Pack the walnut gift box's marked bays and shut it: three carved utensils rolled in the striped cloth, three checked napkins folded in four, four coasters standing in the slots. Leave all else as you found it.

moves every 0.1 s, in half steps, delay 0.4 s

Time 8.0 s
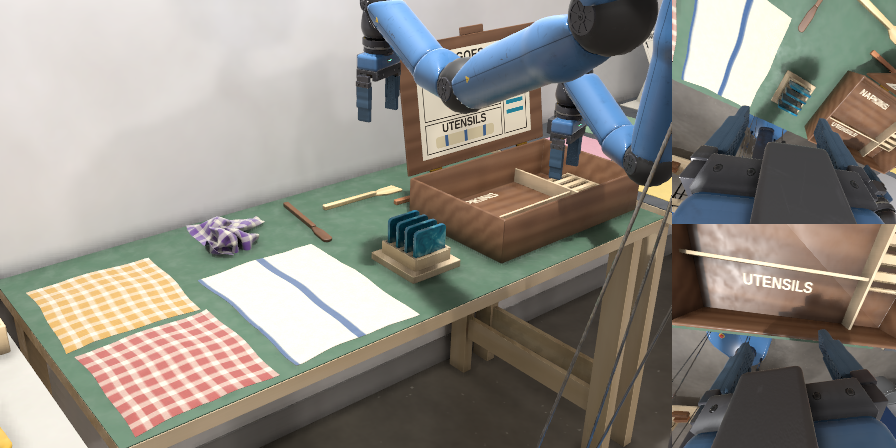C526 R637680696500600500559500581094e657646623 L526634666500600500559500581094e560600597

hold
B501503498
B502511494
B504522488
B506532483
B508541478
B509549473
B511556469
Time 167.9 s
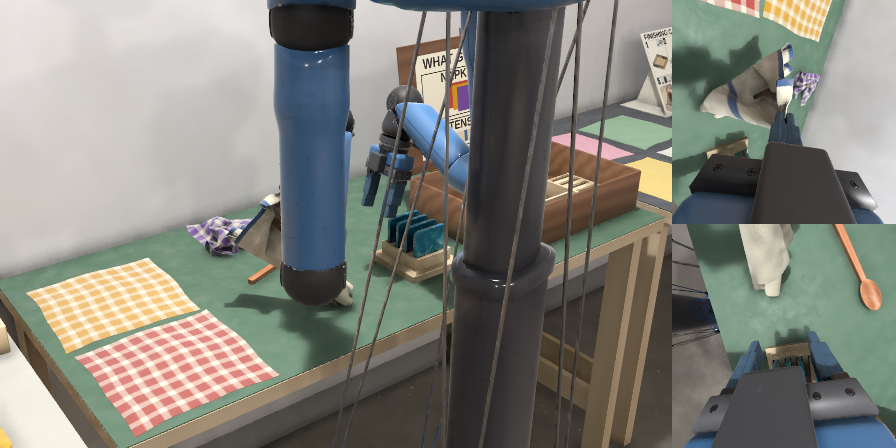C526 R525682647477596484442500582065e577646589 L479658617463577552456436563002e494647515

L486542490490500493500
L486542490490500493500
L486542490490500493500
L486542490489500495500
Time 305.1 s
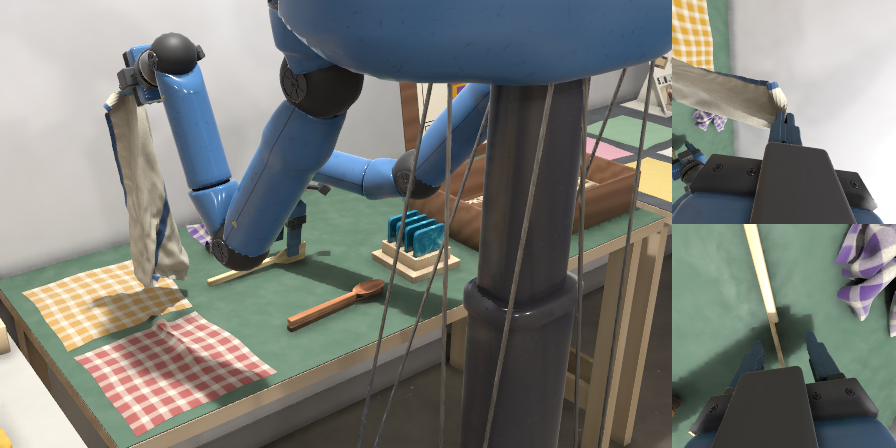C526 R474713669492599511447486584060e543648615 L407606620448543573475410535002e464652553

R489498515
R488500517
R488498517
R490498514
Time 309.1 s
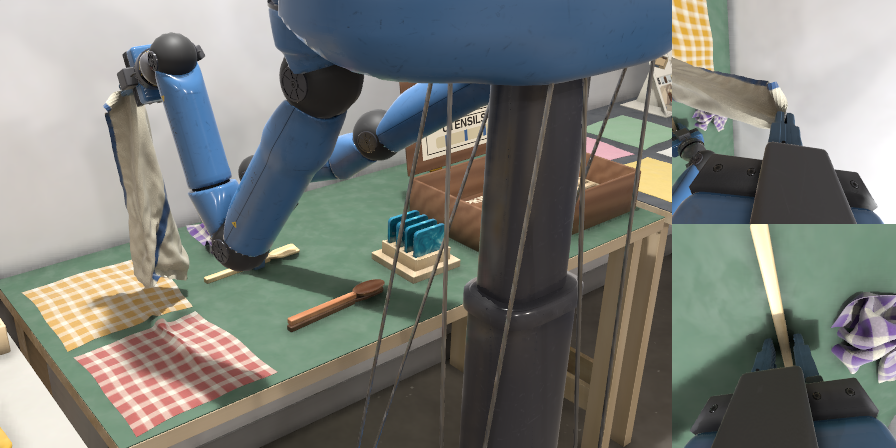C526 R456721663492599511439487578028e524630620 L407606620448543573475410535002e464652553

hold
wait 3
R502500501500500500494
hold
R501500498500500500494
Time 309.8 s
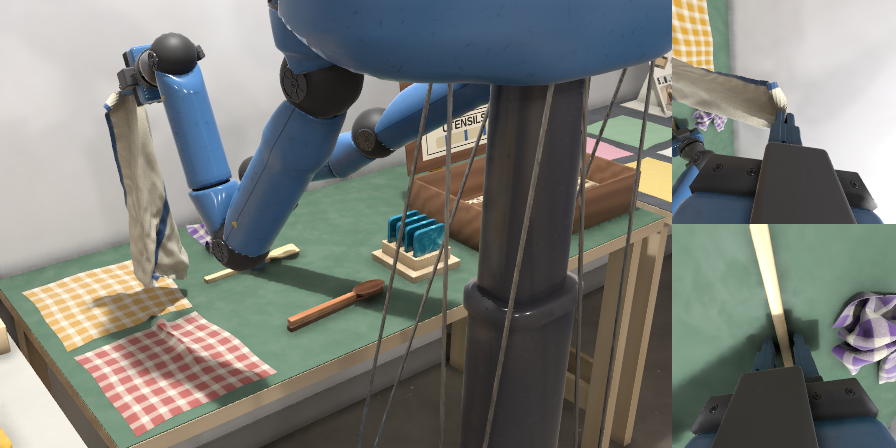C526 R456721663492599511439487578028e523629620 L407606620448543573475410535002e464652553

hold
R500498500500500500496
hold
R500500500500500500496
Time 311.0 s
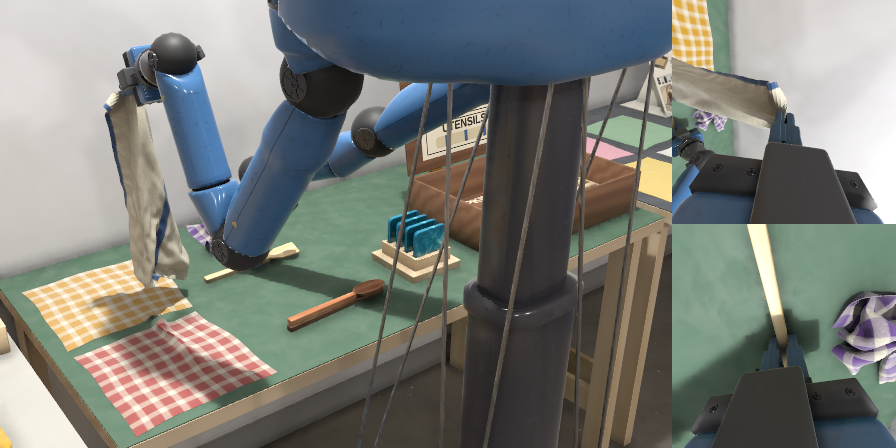C526 R456721664492599511439487578013e523628621 L407606620448543573475410535002e464652553

R536476463498500499500
R546486453497500497500
R551490451495500496500
R551494451
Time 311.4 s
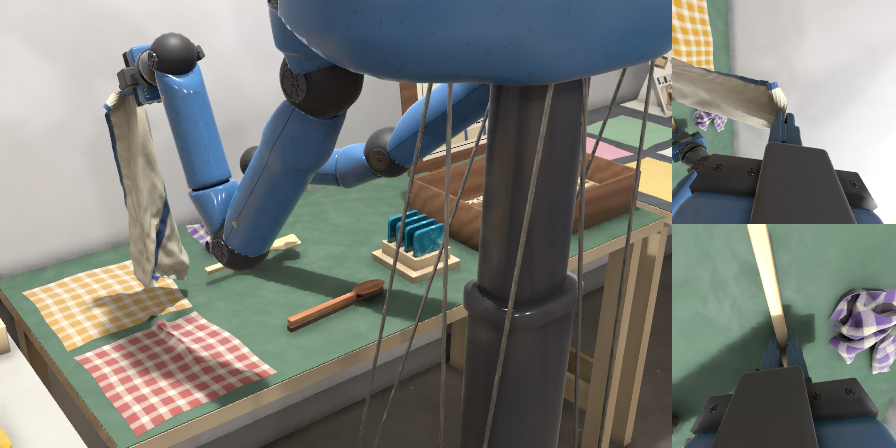C526 R458714661492599511439486578013e529637617 L407606620448543573475410535002e463652553

R551496451497500497500
R551494449495498496500
R551494451495498496500
R551494451497500497500
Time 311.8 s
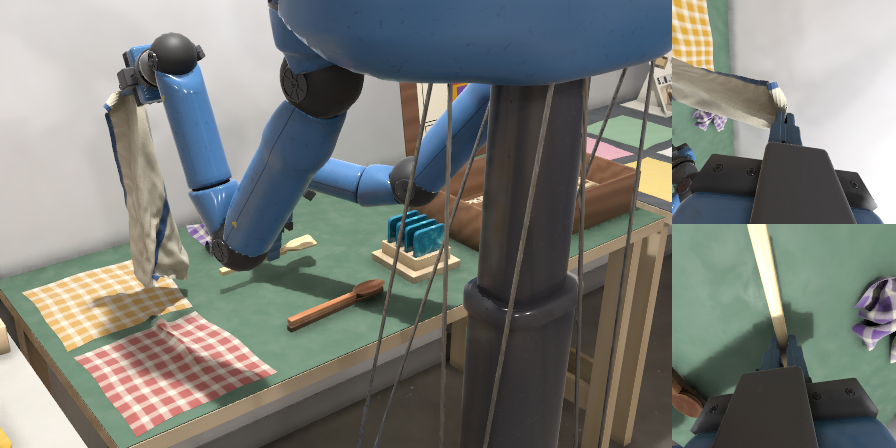C526 R468711651493599509439489579013e541649609 L407606620448543573475410535002e464652553

R549494448497500497500
R551494449497500497500
R551494451495500496500
R548494452495498496500
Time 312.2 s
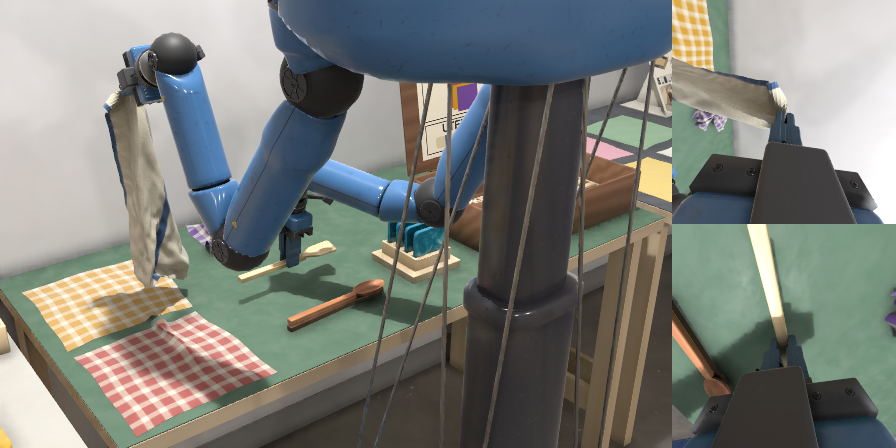C526 R479709641495600506438492578013e552657601 L407606620448543573475410535002e464652553

R548494452497500497500
R550496453497500497500
R548502452497500497500
R538514457
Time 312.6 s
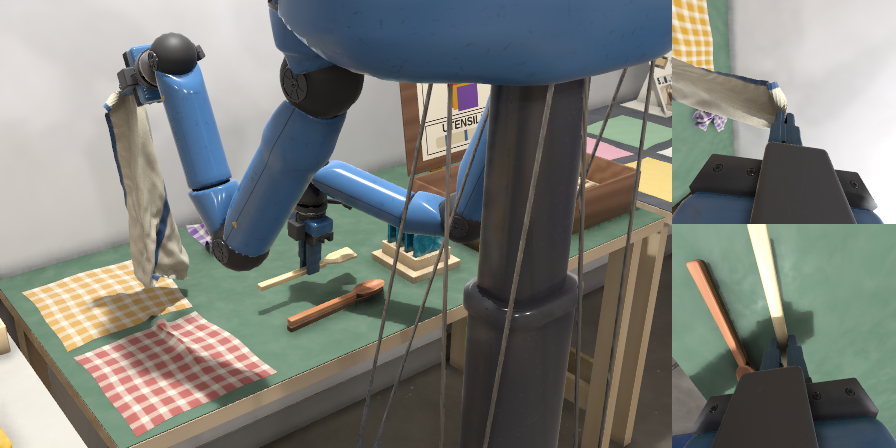C526 R490708629497600503438495578013e562662595 L407606619448543573475410535002e464652553

R527522466
R518520476
R510514486
R504506493
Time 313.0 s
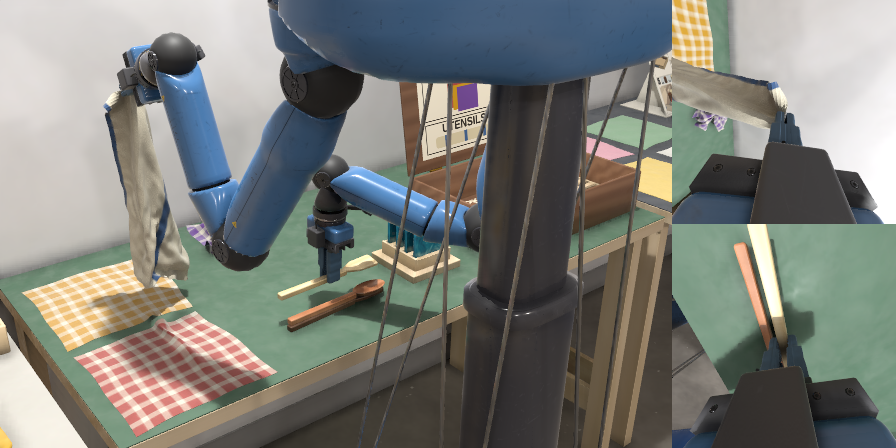C526 R500708619498600501438498579013e573665589 L407606620448543573475410535002e464652553

hold
hold
hold
R500502500
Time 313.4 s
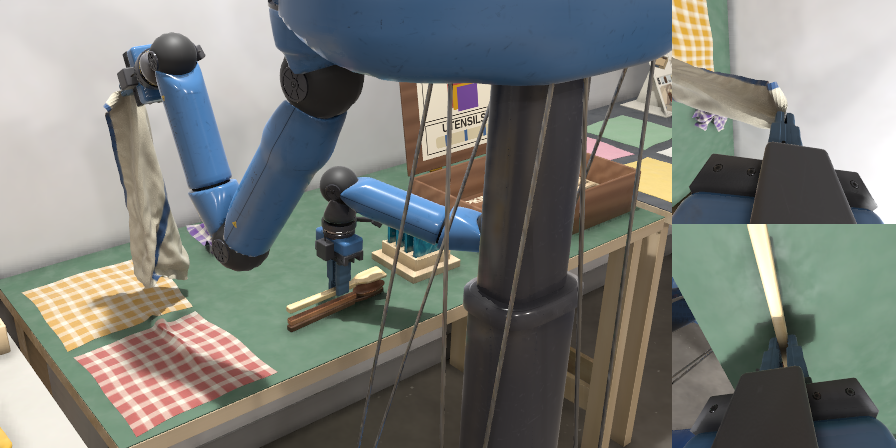C526 R504712614499600501438498579013e579665586 L407606620448543573475410535002e464652553

R500504500
R500506500
R500510500
R500512500
R502510501
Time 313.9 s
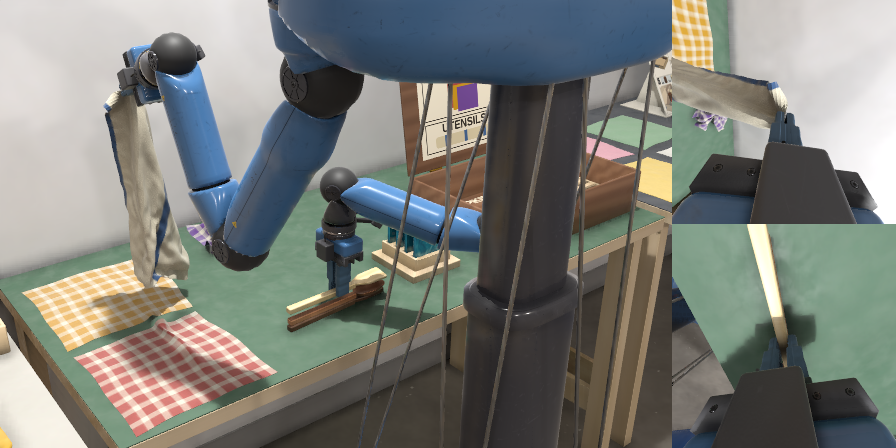C526 R504712614499600501438498579013e579665586 L407606620448543573475410535002e464652553

R500506500
R500504500
hold
hold
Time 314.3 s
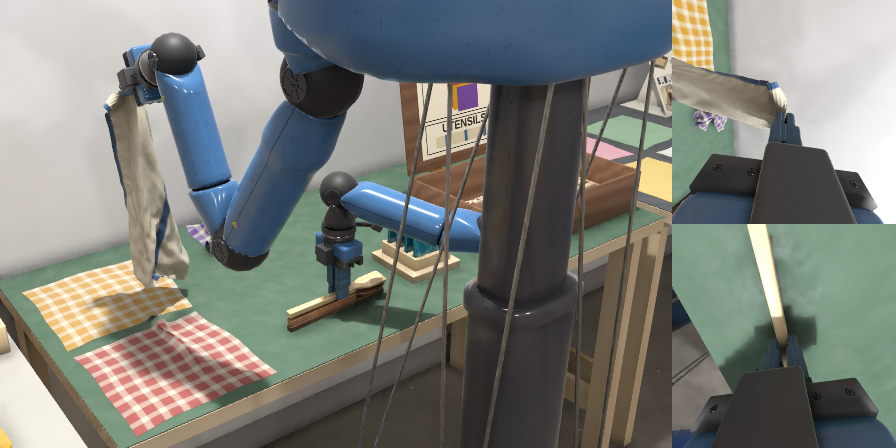C526 R504714614499600501438498579013e579665586 L407606620448543573475410535002e464652553

R500502500500498500517
hold
R500500500
hold
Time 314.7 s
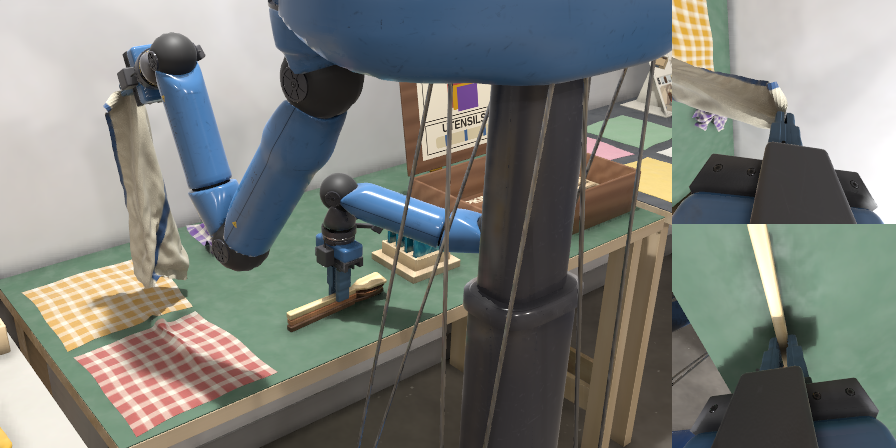C526 R504715614499600501438498579013e579665586 L407606619448543573475410535002e464652553

hold
hold
hold
hold
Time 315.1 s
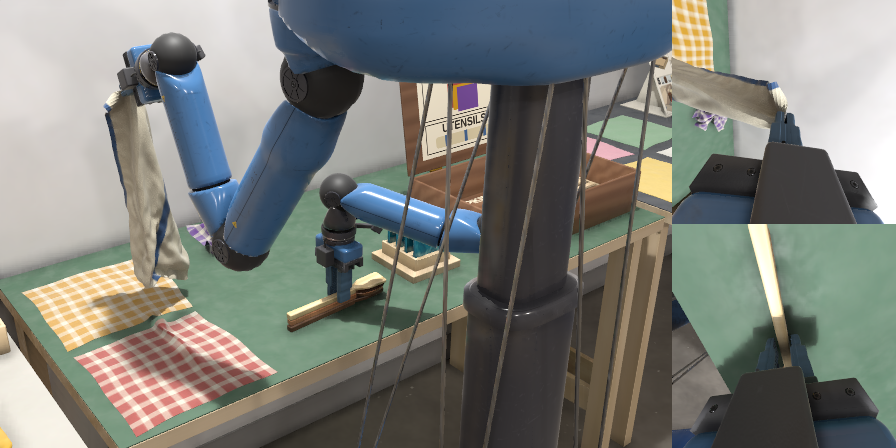C526 R504715614499600501437498578028e579665586 L407606619448543573475410535002e464652553

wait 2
R501498498
R501496498
R500492500
R499488502
R499480504503500503500
R497470503505500504500
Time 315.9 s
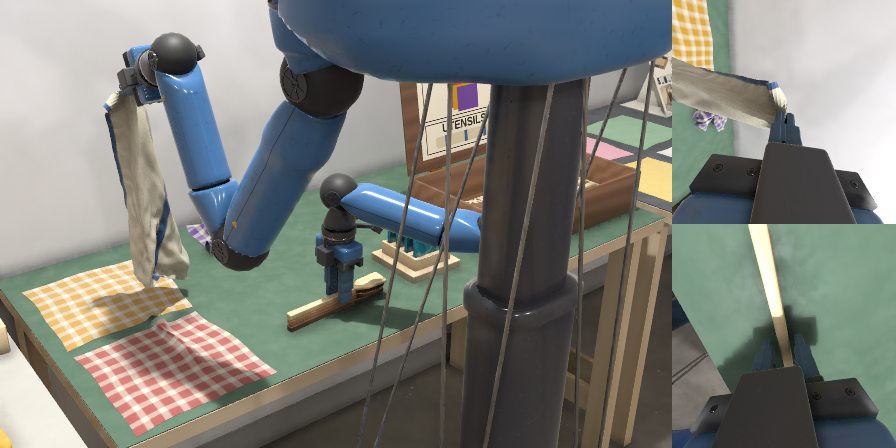C526 R504715614499600501437498578030e579665586 L407606620448543573475410535002e464652553

R497462503507500504500
R496460505506502506500
R496466505505500504500
R499478504503500503500
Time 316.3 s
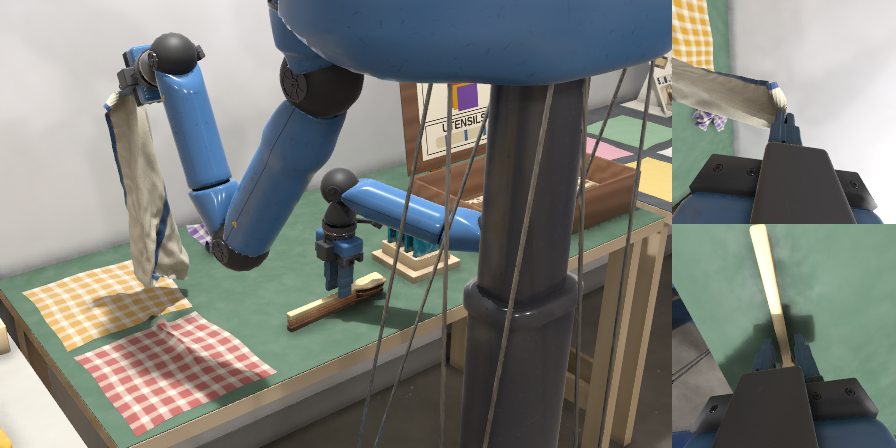C526 R504711615497600503437496578030e579665586 L407606620448543573475410535002e464652553

R499488502
R500496500
hold
hold
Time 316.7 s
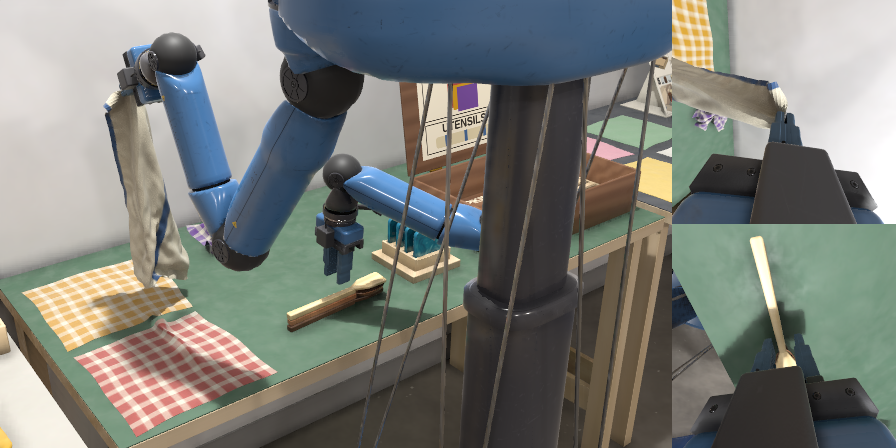C526 R503704616494600507438491578030e579665586 L407606619448543573475410535002e464652553

R499496502504498501500 L504498501
R500490508507498504500 L506498506
R500480515512496510500 L515498513
R498474520516494515500 L521498519
R499468525521494519500 L526496523
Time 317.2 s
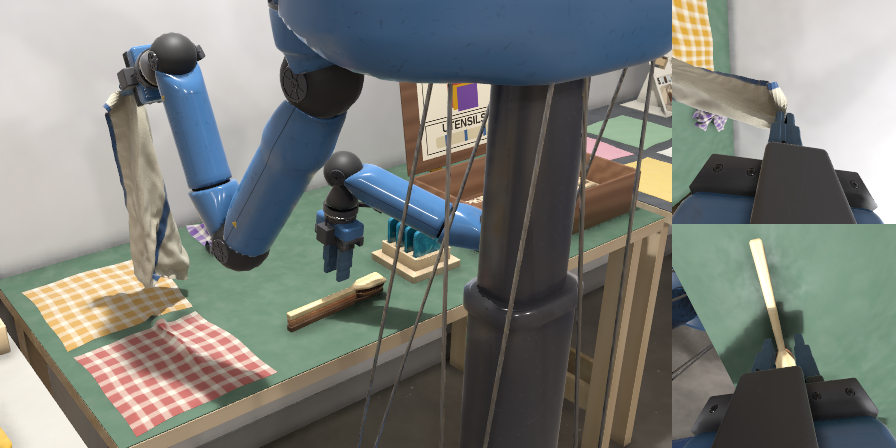C526 R503703616493600507438490578030e579665586 L407606620448543573475410535002e464652553

R498462527523494522500 L530496526
R497460529525492522500 L532496526
R497460529525492522500 L529496528
R497458529525492522500 L529496528
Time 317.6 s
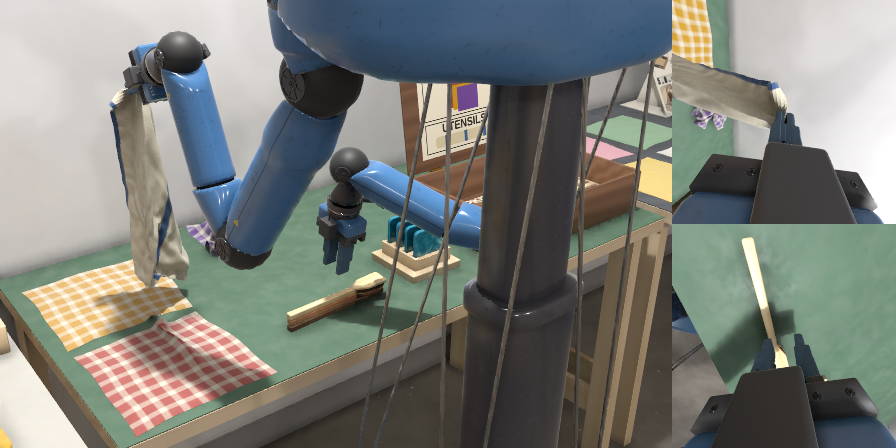C526 R502699619486598516437479575030e583666585 L410606622448543573475410535002e465652555

R497460529525492522503 L529498528
R499464525524492524500 L530498526
R500466521521492525507 L532496526
R500464521521492527500 L531496528
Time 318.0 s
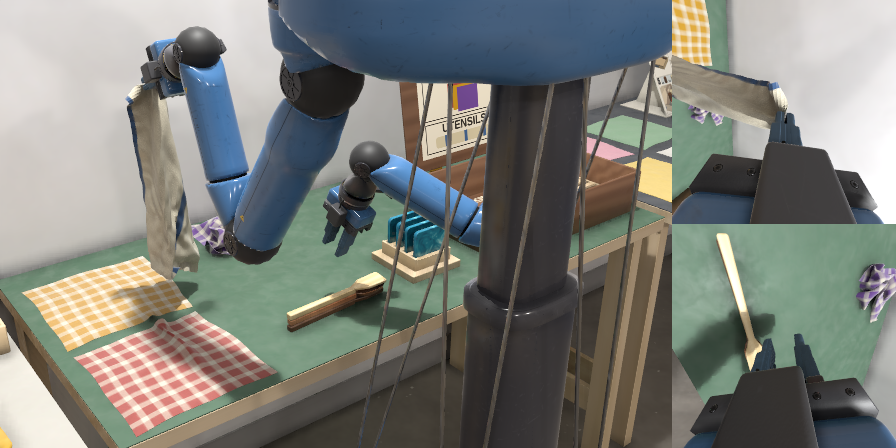C526 R502690625469590531438456565030e591666582 L417605628448543573475410535002e468652558

R500466521521492527510 L529496528
R500468519520492525500 L529496528
R499466518520492525504 L530498526
R500464519521492527500 L530498526
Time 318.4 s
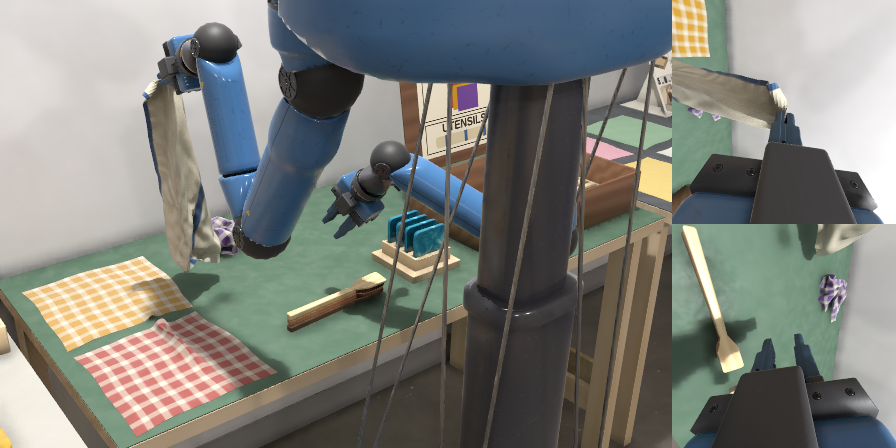C526 R501682631452576544444435552030e600665578 L423605634448543573475410535002e472652562

R501466517521490527503 L530496526
R501466517521490525500 L528496525
R501466517520492525500 L523498522
R502468515518492524500 L515498513
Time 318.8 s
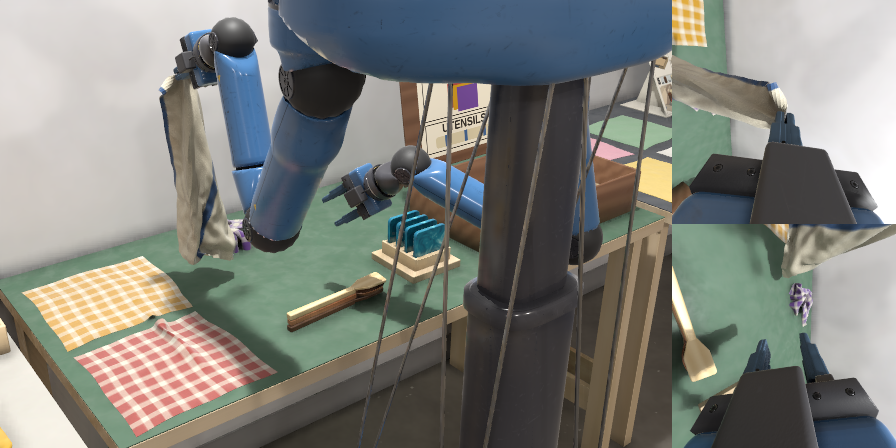C526 R501674635436558550456418537044e609662573 L430604640447543573475410535002e476651566

R502472513517494520503 L508498507
R501480509512496514500 L503500503
R501488504506498508500
R501494503503500505500
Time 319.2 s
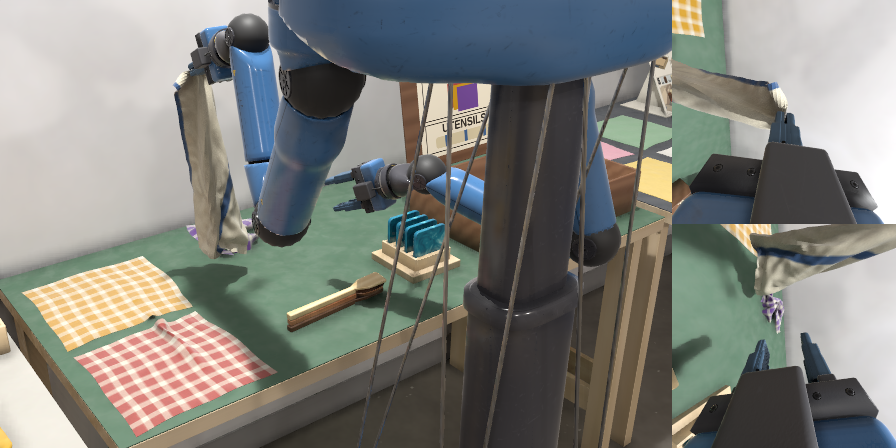C526 R502667639423536553471407521047e614660566 L436604646447543573475410535002e479650569

R500498500
hold
hold
hold
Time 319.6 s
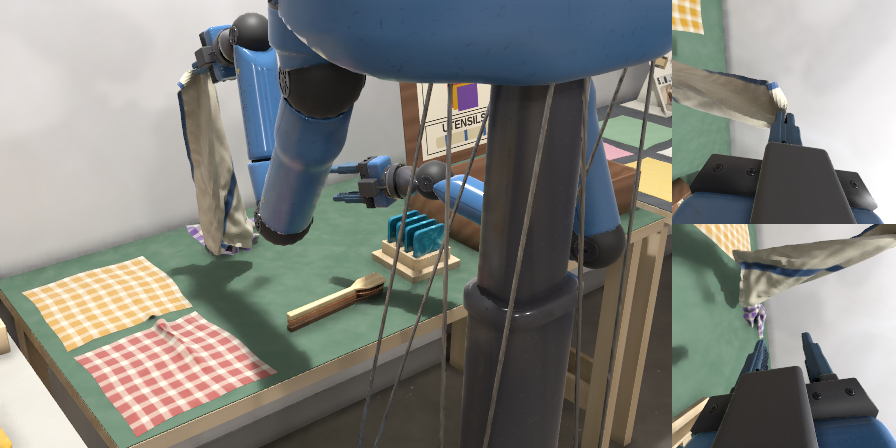C526 R502662641418522553481402512050e614659563 L437604647448543573475410535002e480649570

hold
hold
hold
hold
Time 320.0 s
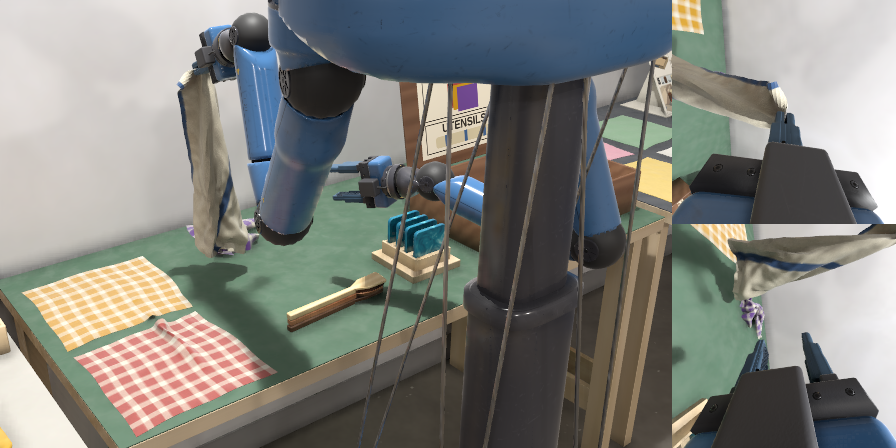C526 R502662641418521553482402511050e614659563 L437604647448543573475410535002e480649570

hold
hold
hold
hold
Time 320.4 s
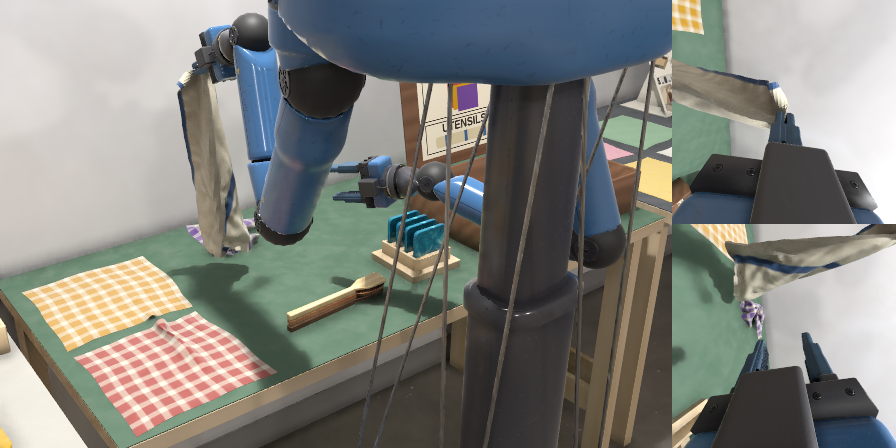C526 R502662641418521553482402511050e614659563 L437604647448543573475410535002e480649570

hold
hold
hold
hold
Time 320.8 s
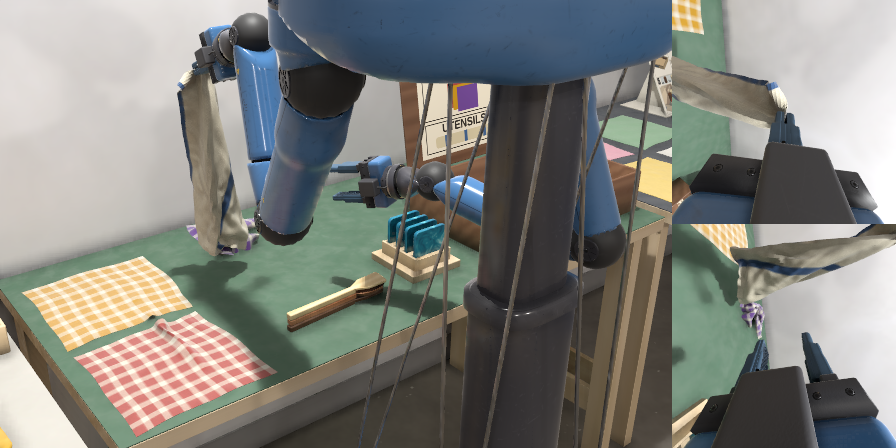C526 R502662641418521553482402511050e614659563 L437604647448543573475410535002e480649570

hold
hold
hold
hold
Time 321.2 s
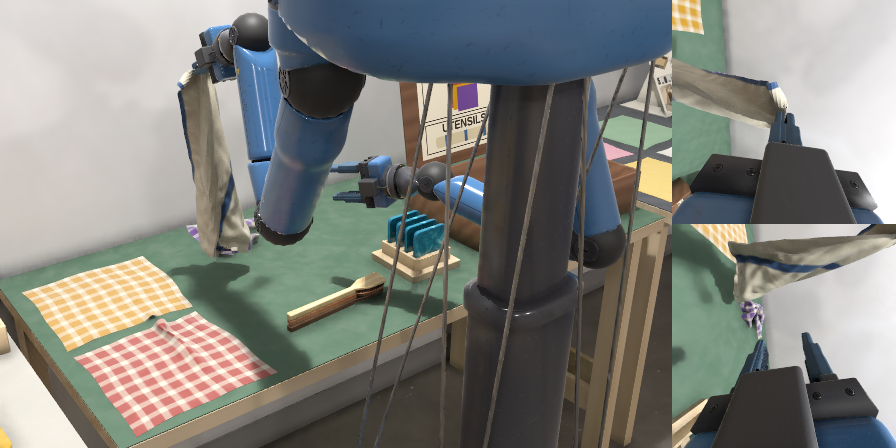C526 R502662641418521553482402511050e614659563 L437604647448543573475410535002e480649570

hold
hold
hold
hold
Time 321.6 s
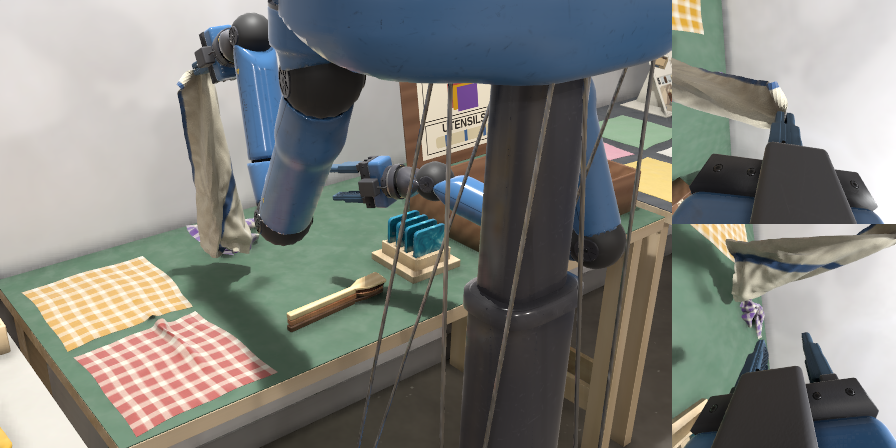C526 R502662641418521553482402511050e614659563 L437604647448543573475410535002e480649570

hold
hold
hold
hold
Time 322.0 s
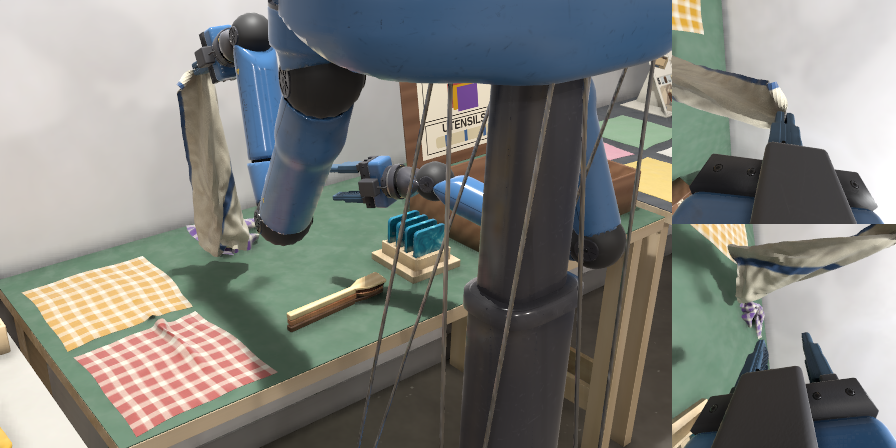C526 R502662641418521553482402511050e614659563 L437604647448543573475410535002e480649570

hold
hold
hold
hold
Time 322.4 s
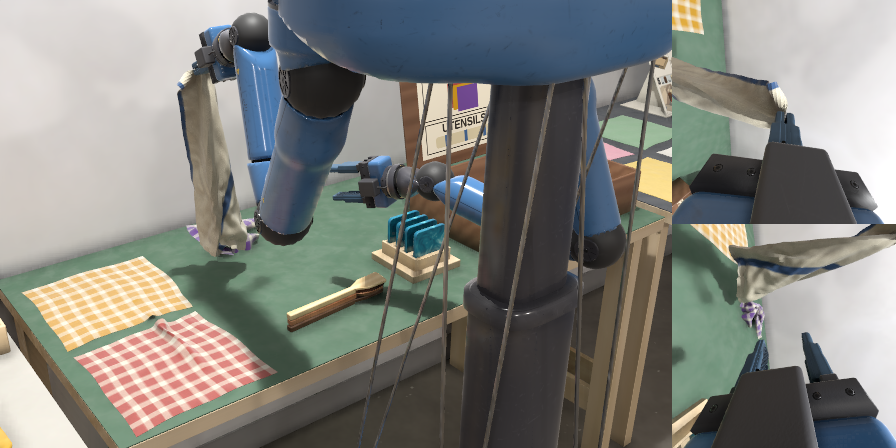C526 R502662641418521553482402511050e614659563 L437604647448543573475410535002e480649570

hold
hold
hold
hold
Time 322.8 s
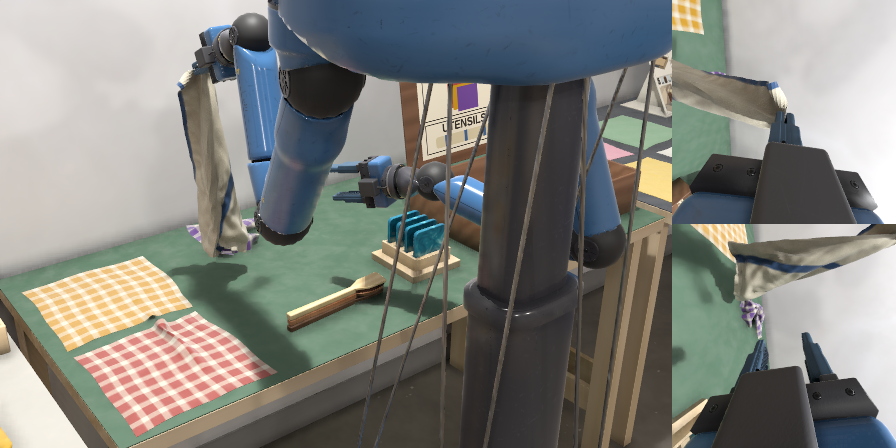C526 R502662641418521553482402511050e614659563 L437604647448543573475410535002e480649570

hold
R499500502500498500500 L502498501500504500500
R499500504 L502498501500508500500
R498498508500496500500 L502500501500512500500
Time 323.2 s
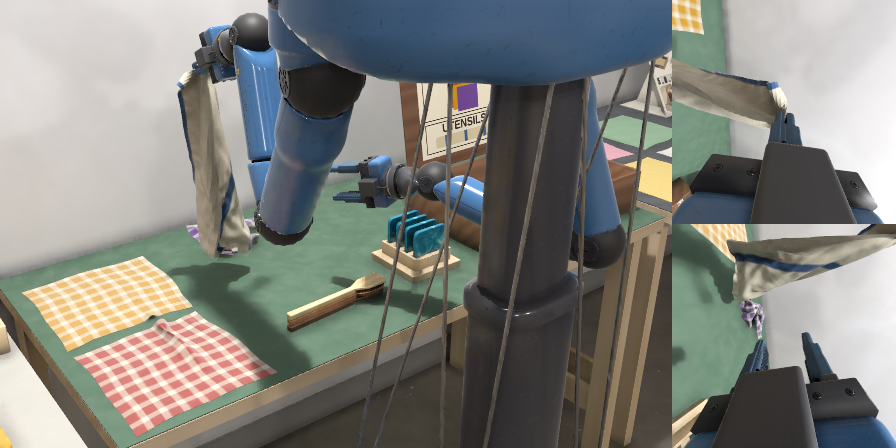C526 R502662641418521553482402511050e614659563 L437604647448543573475410535002e480649570

R496498511501494498503 L502500501500518500500
R496500513501494498500 L504500501500522500500
R495498515500492500505 L504500501500524500500
R497498516500492500500 L506498502500526500500
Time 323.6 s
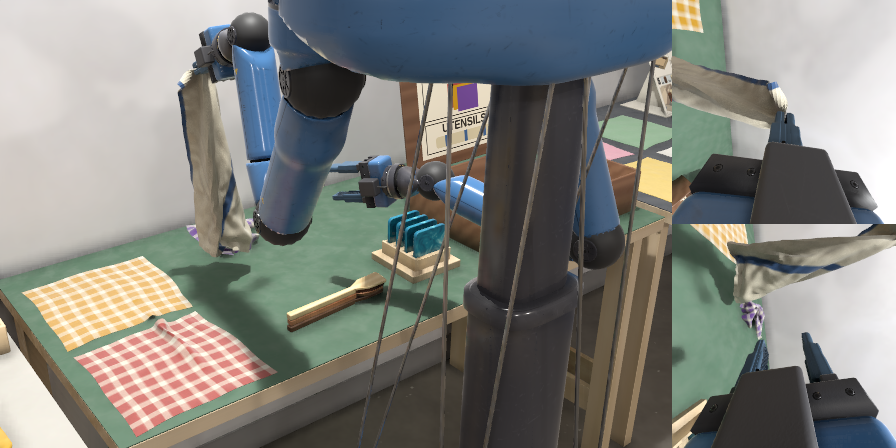C526 R502662642417521552482402511050e613659562 L437603647450543575476410536002e479649570

R497498516500492500505 L506498502500528500500
R495498515500492500500 L506500502500528500500
R495496515500492500500 L506500502500526500500
R495498515500492500500 L504498499500526500500
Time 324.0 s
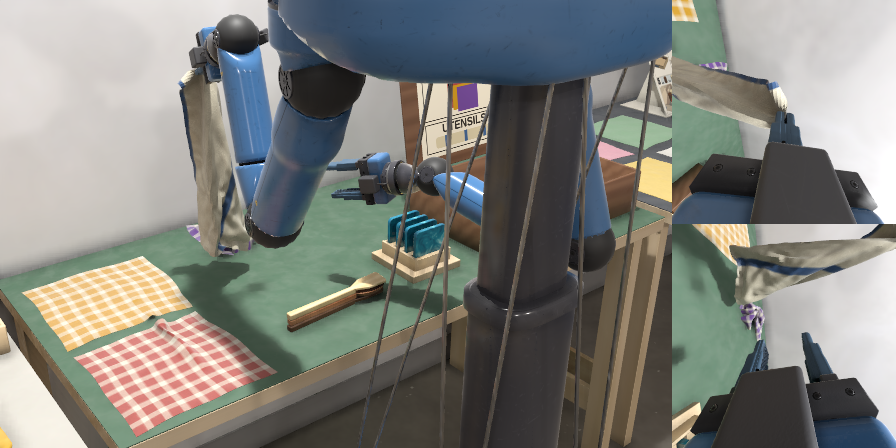C526 R501662645415521548481402510050e609660562 L438604647462544581482410540002e476650567

R497498518500492500504 L504498499500526500500
R497498516500492500500 L506498500500526500500
R495496515500492500500 L506500500501526498500
R495498515500492500500 L506500500503526499500
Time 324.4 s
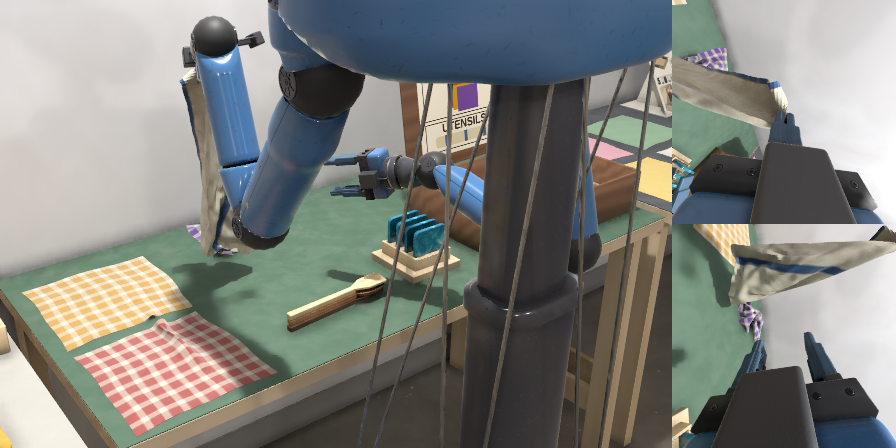C526 R500662648412521542481402509055e603662563 L439604648479544588490410543002e471649565

R497498516500492500503 L504500499500526500500
R497498516500492500500 L504498499500526500500
R495498515500492500500 L505498497500528500500
R495498515500492500500 L505500497500528500500
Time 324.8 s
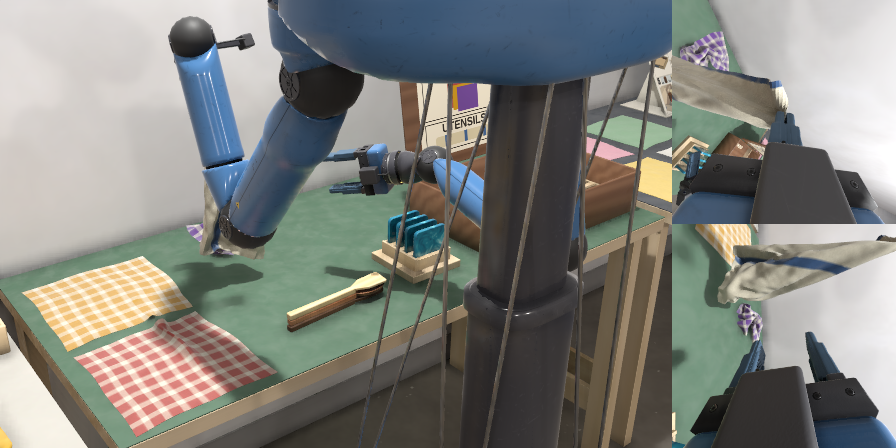C526 R499661652409521537480402507059e598663566 L440603648497544590499410544002e465648564

R497498518500494500503 L507500498500526500500
R497496516500492500500 L505498497500526500500
R497496516500492500500 L505500497500526500500
R495498515500492500500 L505500497500526500500
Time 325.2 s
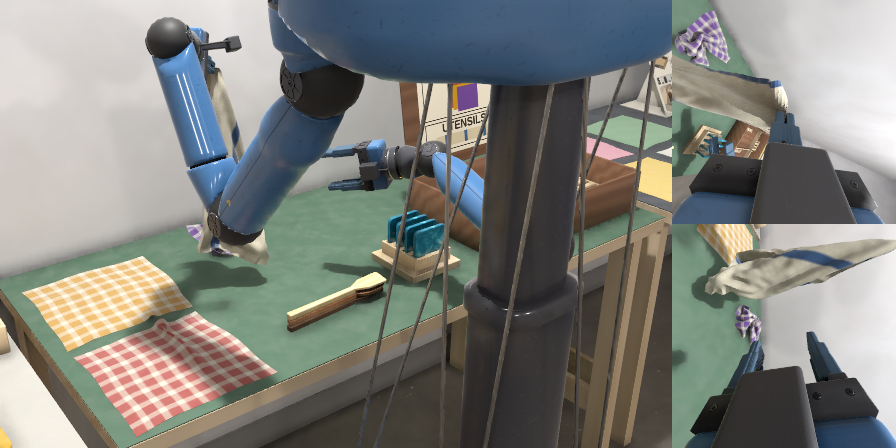C526 R498661655407521531480402506062e594664571 L441603647516543589507410543002e460646563

R495498515500492500503 L506498495500526500500
R497498516498492499500 L506498495500526500500
R497496516500492500500 L505500497499526502500
R498498514500494500500 L503500497499524502500
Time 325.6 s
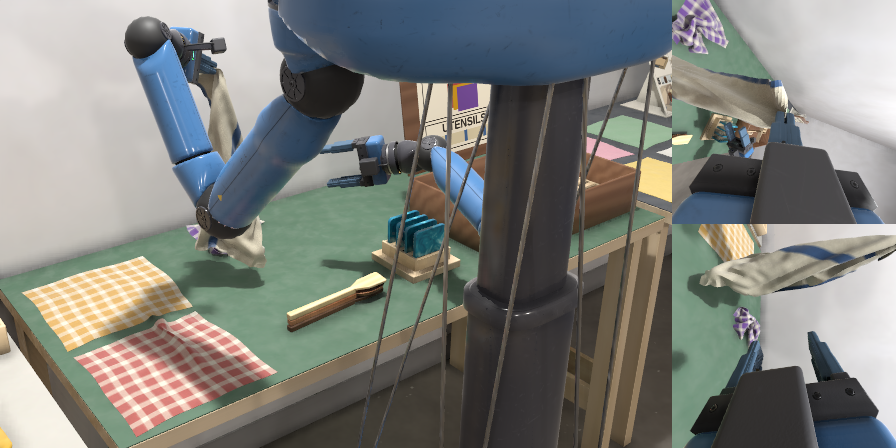C526 R497660659406521526480402505065e591665575 L442604647533543584516410540002e456643564

R496498511500494500500 L503498497500520500500
R498498508 L503500497500514500500
R501498504500498500500 L503500497500508500500
hold
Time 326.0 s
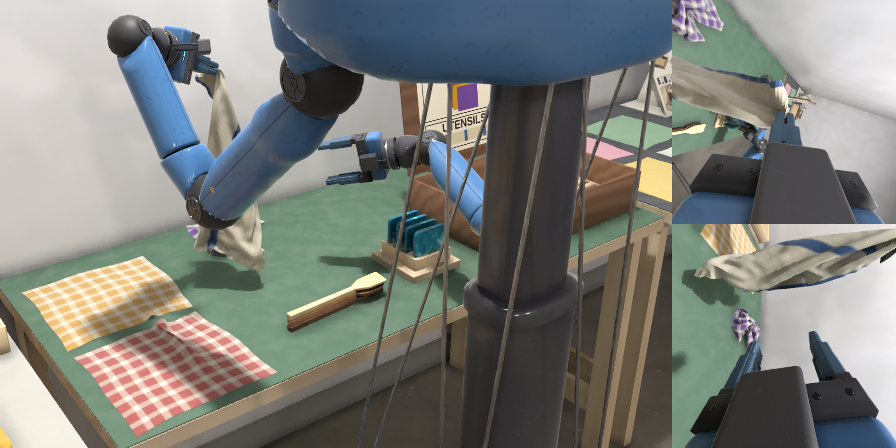C526 R497660662404521520479402504068e587666581 L444604646549543575524410536002e452639566

R500500500
hold
hold
hold
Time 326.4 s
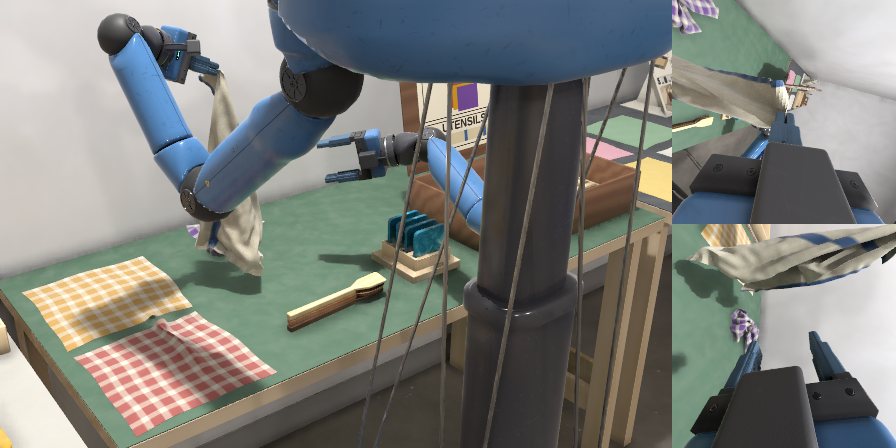C526 R496660664404521516479402503068e586666584 L444604646557543569528410534002e450636567

hold
hold
hold
hold
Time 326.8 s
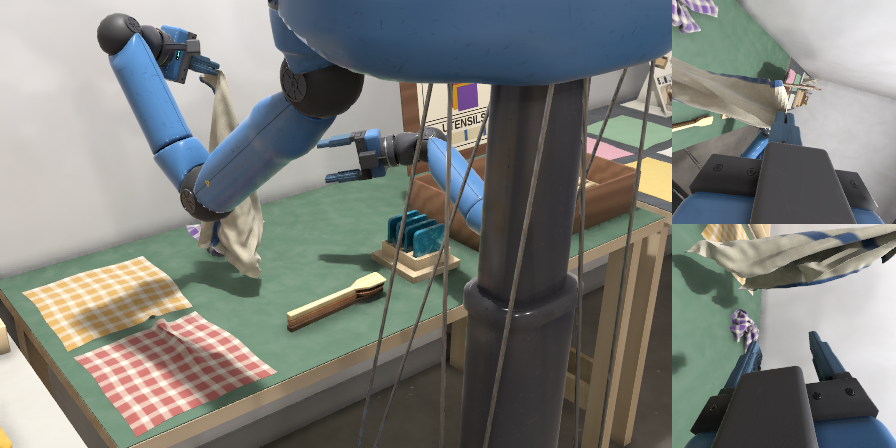C526 R496660664404521516479402503068e586666584 L444604645557543569528410533002e450636567

hold
hold
hold
hold
